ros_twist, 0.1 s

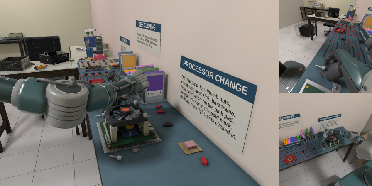R 513 7 15, -53 1 -85, 1 100 0, 13, tips 15 27 124, 15 67 125, 6 44 74, -10 40 66, -21 39 60. Base. Camera 371 -772 429, 34 86 -38, 93 -37 -1

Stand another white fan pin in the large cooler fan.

twist: {linear: {x: 0.000, y: 0.000, z: 0.000}, angular: {x: 0.00, y: 0.00, z: 0.00}}
gripper: {position: 0.011}
thumb: {thumb_x: 0.000, thumb_y: 0.026, thumb_z: 0.000}
index: {index_x: 0.003, index_y: -0.026, index_z: 0.001}
middle: {middle_x: 0.000, middle_y: 0.000, middle_z: 0.000}
ring: {ring_x: 0.000, ring_y: 0.000, ring_z: 0.000}
little: {little_x: 0.000, little_y: 0.000, little_z: 0.000}
cmd_vel: {linear: {x: 0.000, y: 0.000}, angular: {z: 0.00}}
